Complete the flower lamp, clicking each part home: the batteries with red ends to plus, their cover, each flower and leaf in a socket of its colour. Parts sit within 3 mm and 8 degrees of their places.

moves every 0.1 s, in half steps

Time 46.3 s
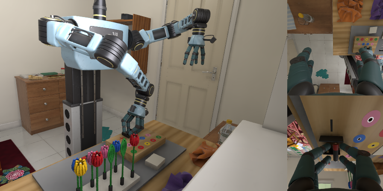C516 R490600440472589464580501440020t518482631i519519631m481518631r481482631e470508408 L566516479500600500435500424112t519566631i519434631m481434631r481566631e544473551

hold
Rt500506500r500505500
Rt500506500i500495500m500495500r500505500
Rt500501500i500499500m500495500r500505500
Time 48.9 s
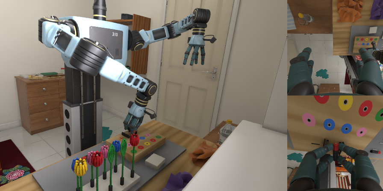C516 R491596441473596507450492414008t518490630i519514631m481513631r481489630e456512388 L566516479500600500435500424112t519566631i519434631m481434631r481566631e544473551

R497496500488610496500
R497496500488610496500
R496498502487610494500
R498498503487612494500
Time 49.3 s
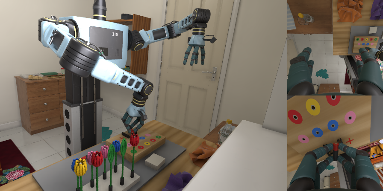C516 R491596441482597515409490460008t518490630i519514631m481513631r481489630e451513383 L566516479500600500435500424112t519566631i519434631m481434631r481566631e544473551

R498498503487612494500
R498498503486610492500
R498496503486608492500e487500491
R498498503486600492500
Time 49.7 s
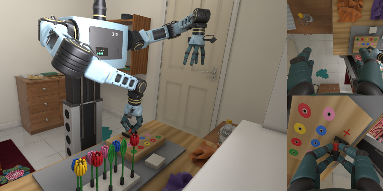C516 R492596442496599514403493522008t518490630i519514631m481513631r481489630e447513380 L566516479500600500435500424112t519566631i519434631m481434631r481566631e544473551

R498498503489588492500
R496498502492566494500
R497498500493546495500
R497506500
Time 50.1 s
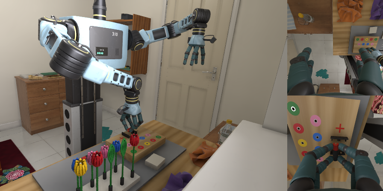C516 R492595442504600508420499560008t518490630i519514631m481513631r481489630e447514380 L566516479500600500435500424112t519566631i519434631m481434631r481566631e544473551

R497514500498512499500t500511496i500480491m500480490r500518491
Rt500509497i500483493m500483492r500515493
R497508500
hold
